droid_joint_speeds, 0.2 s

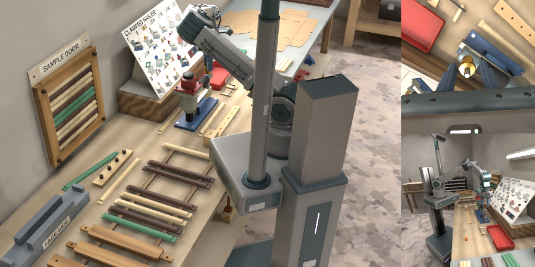R joints -45 61 -66 88 58 70 60, 628 67 174, 0 0 -100, -100 3 0, 40. Torso joints 533. Base. Camera -1114 654 1179, 77 -24 -59, -31 -95 -1

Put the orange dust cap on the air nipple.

[0.00, -0.02, -0.02, -0.01, -0.02, 0.02, 0.01, 0.64, 0.000, 0.000, 0.000, 0.00]
